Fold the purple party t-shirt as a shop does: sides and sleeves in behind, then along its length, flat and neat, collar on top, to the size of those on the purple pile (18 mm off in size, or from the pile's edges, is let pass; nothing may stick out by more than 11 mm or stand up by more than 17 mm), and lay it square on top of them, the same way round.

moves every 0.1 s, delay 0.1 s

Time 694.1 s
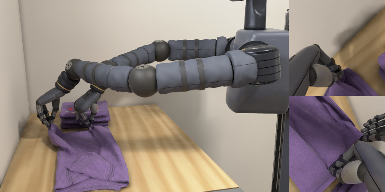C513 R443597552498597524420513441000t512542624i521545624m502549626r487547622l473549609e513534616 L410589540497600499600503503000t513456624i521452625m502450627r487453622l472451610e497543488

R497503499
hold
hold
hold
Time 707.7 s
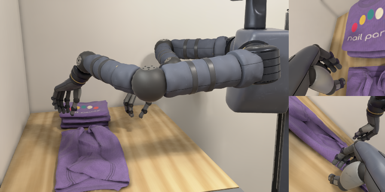C513 R489584543475597495409475466021t515529624i521565625m504565625r487565622l472568609e520535636 L427580543486599497570507429021t515471624i521436626m504435625r488434622l472433609e501541465

L491497495498513500500
L491497495498513500500
L492498495499512500500
L493499495499510500500
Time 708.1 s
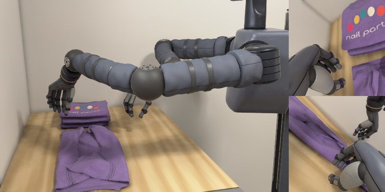C513 R489584543475597495409475466021t515529624i521565625m504565625r487565622l472568609e520535636 L423579541486599497555505416021t515471624i521436626m504435625r488434622l472433609e500541468

L495500497499507500500
L497500498499505500500e499497504
hold
L500499500
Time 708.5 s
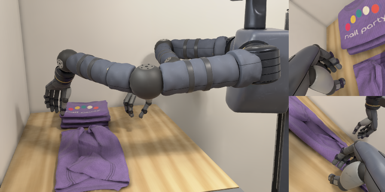C513 R489584543475597495409475466021t515529624i521565625m504565625r487565622l472568609e520535636 L421579539486599497546504411021t515471624i521436626m504435625r488434622l472433609e499540470

hold
hold
L502500496500498500500t500502500i500497500m500498500r500498500l500497500
L505500492500495499500
L508500486500492499500t500502500m500498500
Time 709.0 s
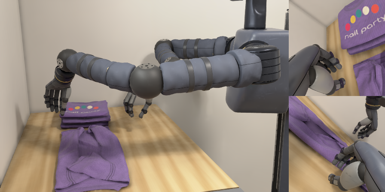C513 R489584543475597495409475466021t515529624i521565625m504565625r487565622l472568609e520535636 L422579539486599497547504412022t515472624i521435626m504435625r488434622l472432609e499540470

L510500482500490499500
L512501478500488498500
L514502476500487498500
L515502476500486498500
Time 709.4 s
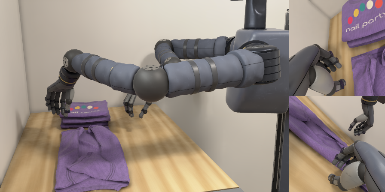C513 R489584543475597495409475466021t515529624i521565625m504565625r487565622l472568609e520535636 L426579532489599495559503419026t515473624i521433626m504433625r488432622l472430609e502540460

L516502478500486498500
L516502479500486498500e511494477
L516502480500486498500
L517502481500486498500
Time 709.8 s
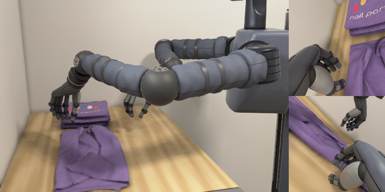C513 R489584543475597495409475466021t515529624i521565625m504565625r487565622l472568609e520535636 L433580522492599493575501434026t515473624i521433626m504433625r488432622l472430609e507539449

L518503481499486498500
L519504481498485498500
L520504482498485499500
L520505483498486499500
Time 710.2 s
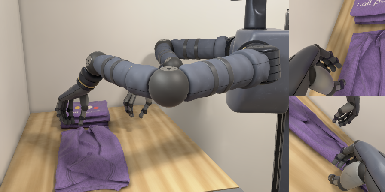C513 R489584543475597495409475466021t515529624i521565625m504565625r487565622l472568609e520535636 L441581513496600491587499451026t515473624i521433626m504433625r488432622l472430609e512538441

L519506484498486498500
L518507486498485498500
L518508488498485499500
L518509491497486499500
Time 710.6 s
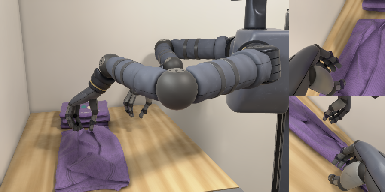C513 R489584543475597495409475466021t515529624i521565625m504565625r487565622l472568609e520535636 L448583507500599489595497469026t515473624i521433626m504433625r488432622l472430609e516538436

L517509493497486500500
L515511495498486501500
L514512496498486501500
L512512497498487501500e497502504
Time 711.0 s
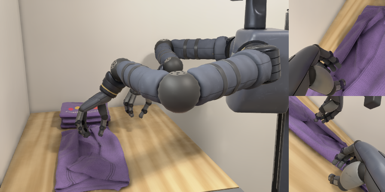C513 R489584543475597495409475466021t515529624i521565625m504565625r487565622l472568609e520535636 L457588503503599485600496493026t515473624i521433626m504433625r488432622l472430609e517540435

L509511498498489501500
L506508499498493501500
L505506500499495500500
L502503500
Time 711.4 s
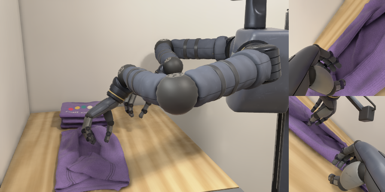C513 R489584543475597495409475466021t515529624i521565625m504565625r487565622l472568609e520535636 L461593502503599483600498509026t515473624i521433626m504433625r488432622l472430609e516541437

hold
L500500500
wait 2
L500501500
L500502500
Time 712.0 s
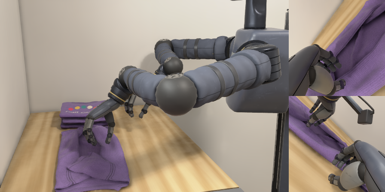C513 R489584543475597495409475466021t515529624i521565625m504565625r487565622l472568609e520535636 L462593502504599483599498511026t515473624i521433626m504433625r488432622l472430609e516542437

L501503500
L501505500
L501506499501500501500
L500507499
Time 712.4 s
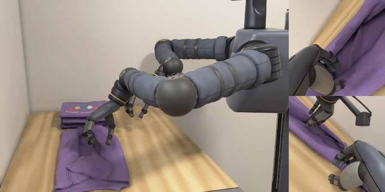C513 R489584543475597495409475466021t515529624i521565625m504565625r487565622l472568609e520535636 L462595502504599483599498511026t515473624i521433626m504433625r488432622l472430609e516543437

L500507500501500500500
L501507501501500500500
L501506500
L501505500501500500500
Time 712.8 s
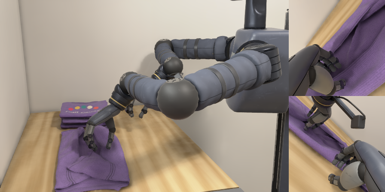C513 R489584543475597495409475466021t515529624i521565625m504565625r487565622l472568609e520535636 L462598502503599485599498511026t515473624i521433626m504433625r488432622l472430609e516544437

L500503500
L500502500
hold
hold
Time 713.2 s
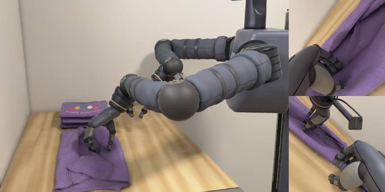C513 R489584543475597495409475466021t515529624i521565625m504565625r487565622l472568609e520535636 L462600502503599486599498511026t515473624i521433626m504433625r488432622l472430609e517545436

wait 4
Lt500494500i500506500m500505500r500505500l500505500
hold
Lt500495500i500506500m500505500r500505500l500505500
Lt500495500i500506500m500505500r500505500l500505500
Lt500495500i500506500m500505500r500505500l500505500
